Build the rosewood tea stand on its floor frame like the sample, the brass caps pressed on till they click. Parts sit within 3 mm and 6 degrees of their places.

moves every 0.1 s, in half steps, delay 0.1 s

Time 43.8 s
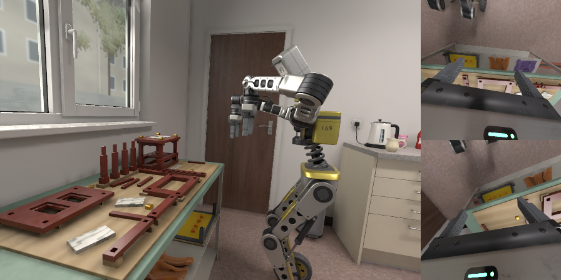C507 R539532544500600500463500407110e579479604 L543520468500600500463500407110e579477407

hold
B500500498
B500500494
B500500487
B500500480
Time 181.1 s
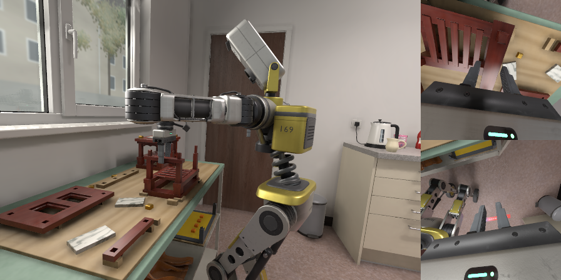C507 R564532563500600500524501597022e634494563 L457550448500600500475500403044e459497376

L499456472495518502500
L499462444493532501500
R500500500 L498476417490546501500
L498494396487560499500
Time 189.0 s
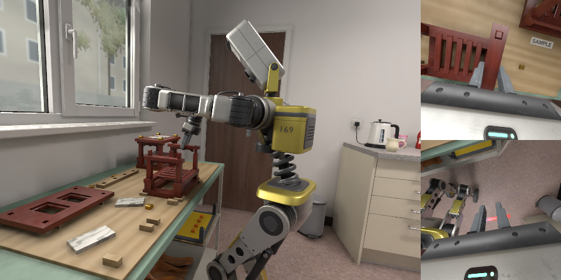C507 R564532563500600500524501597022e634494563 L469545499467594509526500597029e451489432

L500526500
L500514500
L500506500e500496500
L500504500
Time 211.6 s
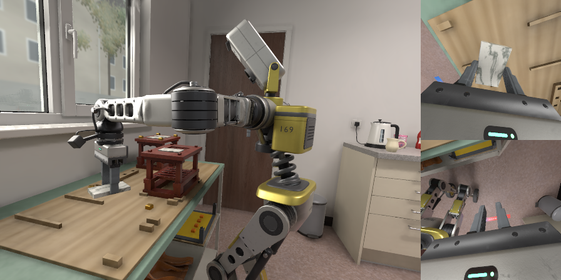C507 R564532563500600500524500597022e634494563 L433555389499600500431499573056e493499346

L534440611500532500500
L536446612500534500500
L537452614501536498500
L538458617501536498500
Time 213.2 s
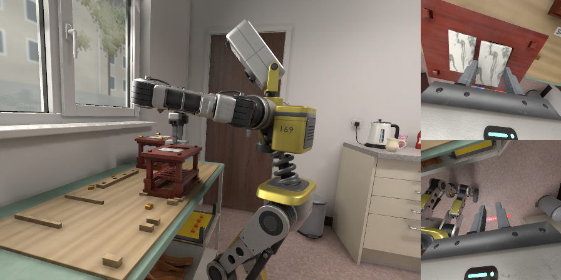C507 R564532563500600500524500597022e634494563 L465535482500600499523501597056e450487411

L502522508501502498500
L499510502
L498502499500500500500
hold
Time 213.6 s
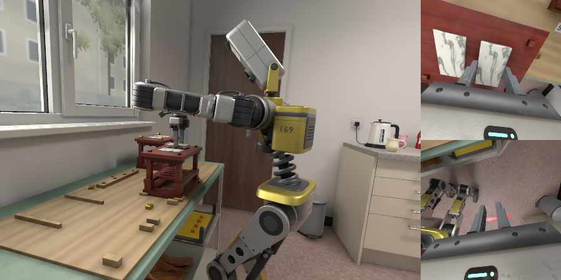C507 R564532563500600500524500597022e634494563 L466539484501600500524500597056e449489414

hold
L503500499
L504502500499502502500
L503504499
L501504498
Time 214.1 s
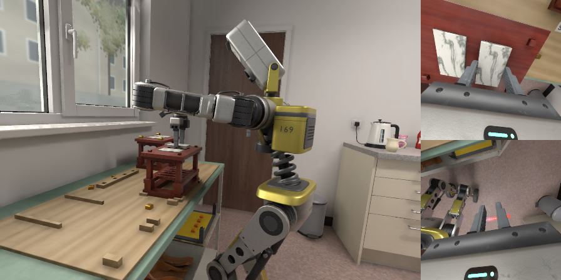C507 R564532563500600500524501597022e634494563 L466539484500600500525501597056e449489414

L500506500
L500510500
L500510500
L500508500
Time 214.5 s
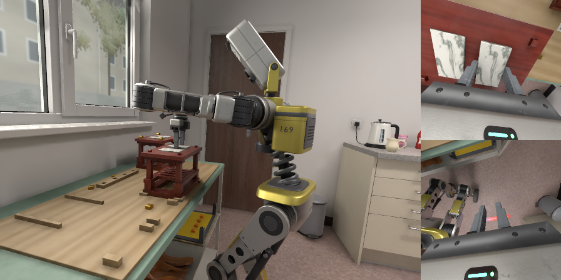C507 R564532563500600500524501597022e634494563 L466541484500600499525501597056e449489414

hold
hold
L500504500500500500510
hold
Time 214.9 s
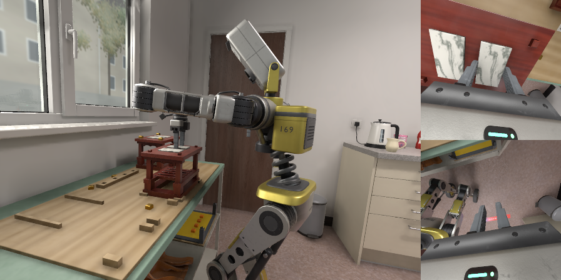C507 R564532563500600500524500597022e634494563 L466542484500600500525500597056e449490414

hold
L499504497
L498496495
L498482495
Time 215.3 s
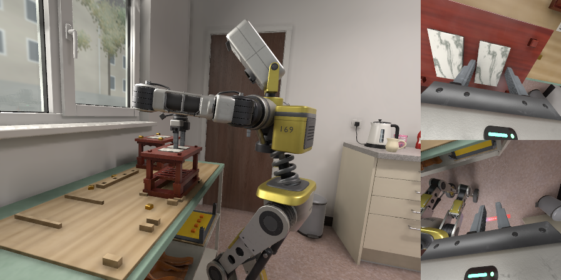C507 R564532563500600500524501597022e634494563 L466542484500600500525500597065e449490414

L496468482
L491460458499502497500
L484464429498504495500
L477474402498504492500
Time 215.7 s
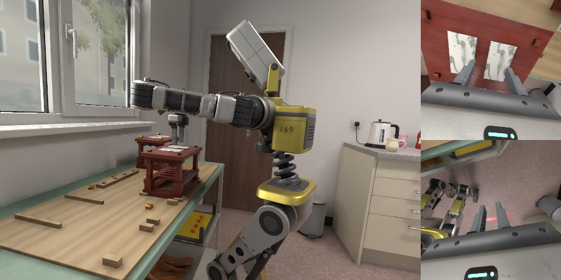C507 R564532563500600500524501597022e634494563 L465535478501600500526500597066e449488410

L474486387496504491500
L473496380496504491500
L474504378497506489500
L474514378497506489500
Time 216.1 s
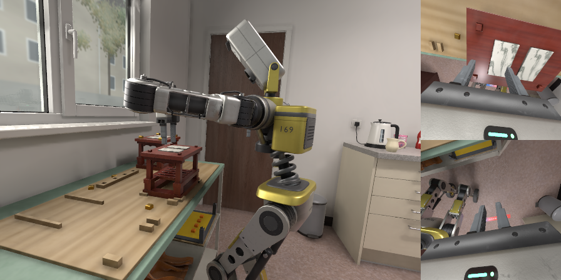C507 R564532563499600499524501597022e634494563 L459532454507600498529500596066e454490387

L474524382496504491500
L475536385496504491500
L478548401498504492500
L482560421498502495500
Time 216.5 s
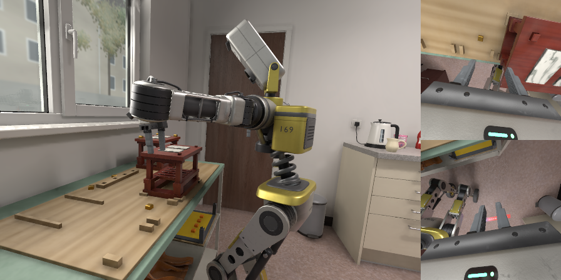C507 R564532563499600499524501597022e634494563 L453538429515599495532500595066e467495366

L489572450497502496500
L495584476
L498596495
L500604500
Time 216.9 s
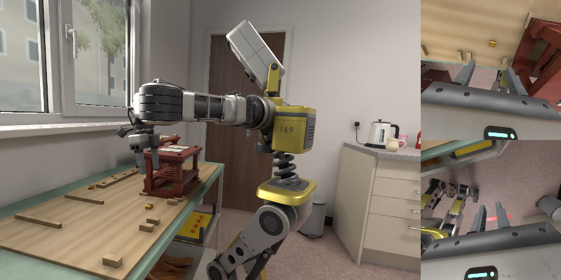C507 R564532563500600500524501597022e634494563 L451555420517598494533500594066e474496359

L500598500
L500584500
L500562500
L500542500
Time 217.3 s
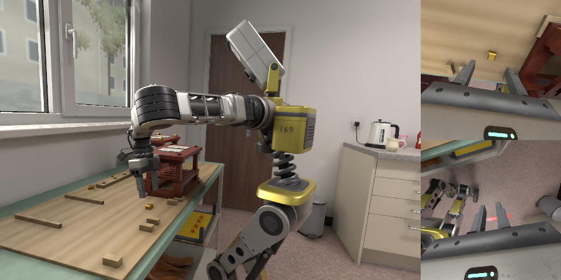C507 R564532563500600500524501597022e634494563 L451575420517598494533500594066e472498361

L499524502
L499510502
hold
hold
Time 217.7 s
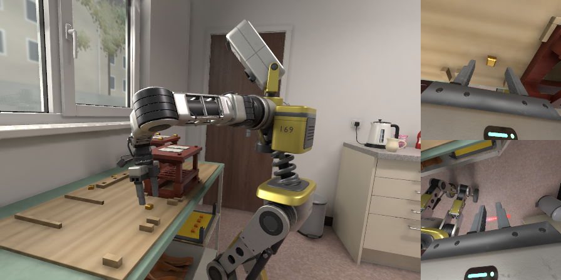C507 R564532563500600500524501597022e634494563 L451579420517598494533500594066e470499362

L501510498502500501470
L501522498
L501528498
L500526500
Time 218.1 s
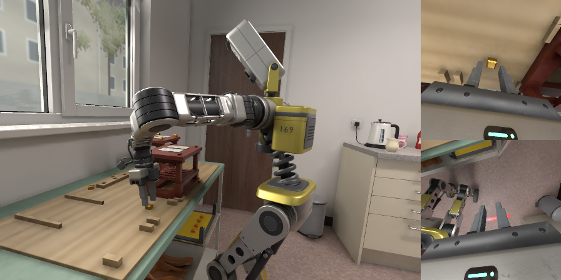C507 R564532563500600500524501597022e634494563 L451582420516599495533499594036e470500362

L499520502
L499512502
hold
hold
